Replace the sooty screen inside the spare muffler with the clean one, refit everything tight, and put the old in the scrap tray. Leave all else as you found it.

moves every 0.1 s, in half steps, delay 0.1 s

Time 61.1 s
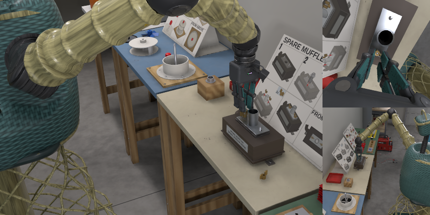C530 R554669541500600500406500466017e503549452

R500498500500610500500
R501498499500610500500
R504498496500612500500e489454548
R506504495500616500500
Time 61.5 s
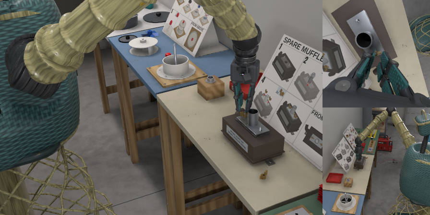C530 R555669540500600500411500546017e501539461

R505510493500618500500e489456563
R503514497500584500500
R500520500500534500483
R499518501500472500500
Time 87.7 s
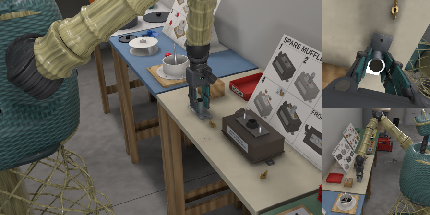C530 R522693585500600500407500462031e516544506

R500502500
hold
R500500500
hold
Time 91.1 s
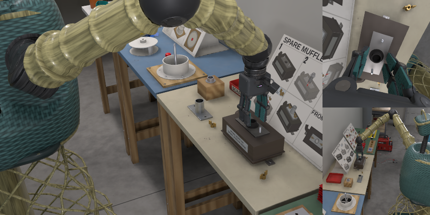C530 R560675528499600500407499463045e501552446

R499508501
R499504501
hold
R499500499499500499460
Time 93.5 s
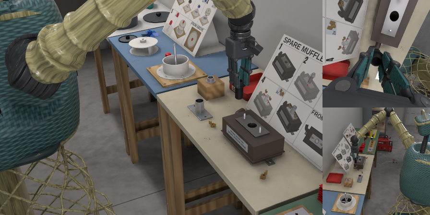C530 R553657562500600499407500463023e504539468

R480510604e525500582
R484534584
R488558562
R492576536
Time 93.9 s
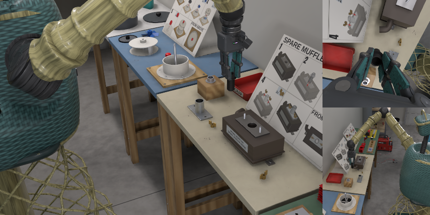C530 R549662582500600499407499463023e510539487

R498584513e529536533
R500580500e529538520
R500570497
R500548500
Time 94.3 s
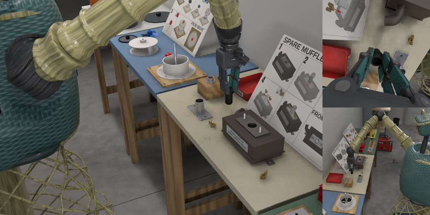C530 R549679585500600500407500463023e516545496

R499526501
R497512500
R499506499500500500527
hold
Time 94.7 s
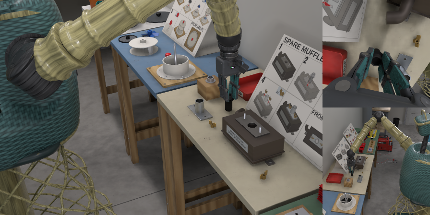C530 R549684585500600500407500463024e518548499

hold
hold
hold
hold
R499474501
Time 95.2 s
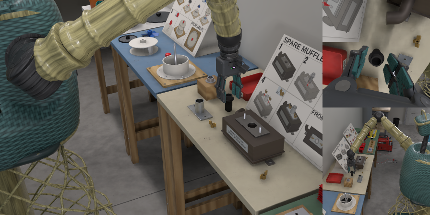C530 R549684585500600500407500463050e518549499

R497448508
R487432530e483472499
R477438555500500500506
R470462580
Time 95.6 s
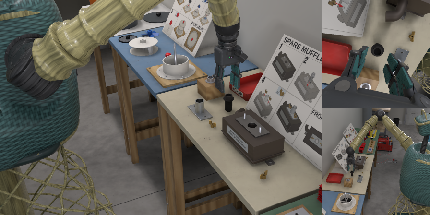C530 R547674589500600500407500463051e516544498

R465488596
R462500598e501502582
R462500593e501506577
R470498575e498504564
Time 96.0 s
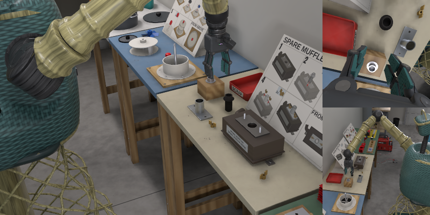C530 R540671609500600499407500463056e514542513

R479498554e497504545
R488500529
R497500508
hold
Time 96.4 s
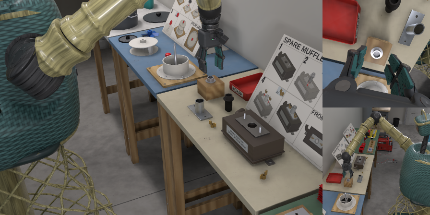C530 R536670618500600499407500463056e514543523

hold
R497520500500498500488
R497538500
R497546500500500500500
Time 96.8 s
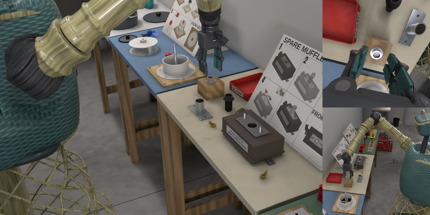C530 R536673618500600500407500462044e514543524

R499540501
R497528500
R500516500
R500510500
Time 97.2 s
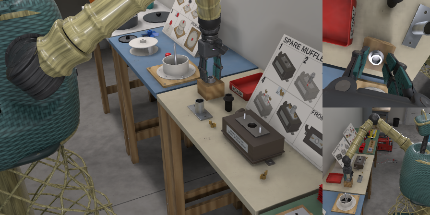C530 R535681618500600500407500463044e516547527

hold
hold
R500500500500500500460
R500500500500500500460
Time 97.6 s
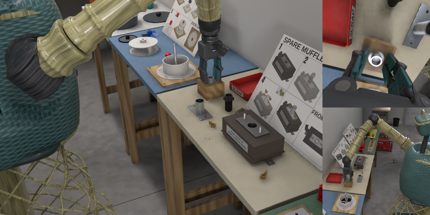C530 R535682618500600500407500463044e516547528

R500500500500500500460
R500500500500500500476
hold
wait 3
R497476500
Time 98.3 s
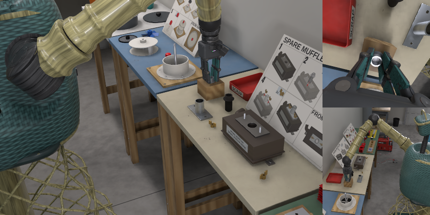C530 R536682618500600500407500463023e516547528

R497452500e490478480
R500434500e487474474
R501432499e486474472
R503426495e483468466
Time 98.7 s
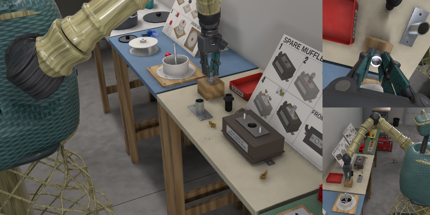C530 R535673618500600500407500463023e515544524

R504426480e483468457
R513440448e485474435
R522462419e489482416
R527484401e494492406
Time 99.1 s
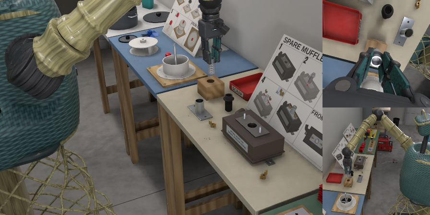C530 R537659613500600500407500463023e511537514

R528496397e495498408
R527500398e492502410
R527500398e489504410
R528500397e487506410
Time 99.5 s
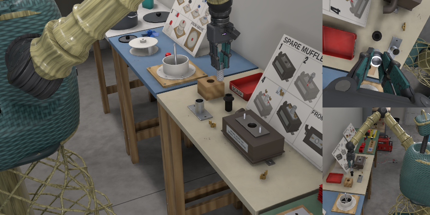C530 R543657591500600501407500463023e509536494

R527500395e485508411
R528500397e482512411
R527500398e479514414
R527500398e477516414
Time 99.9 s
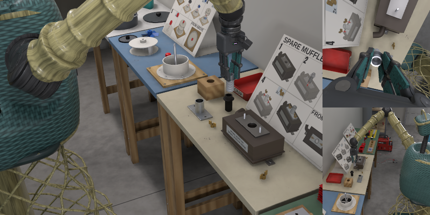C530 R549657569500600501407500463023e506538474

R528498397e475518415
R528498397e472520418
R527500398e472524421
R525506402e474526426
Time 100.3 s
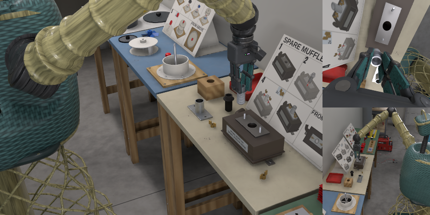C530 R554657547500600501407500462023e500543455

R525516411e479526438
R517530444e493522468
R508540479e507518496
R501536499e512510508
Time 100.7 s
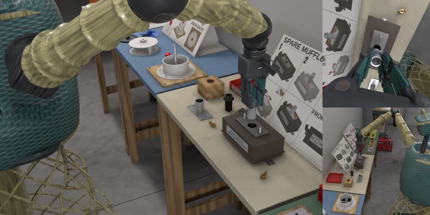C530 R559660529500600501407500463023e496549441

R498522504e508504506
R499508501e504502502
hold
hold
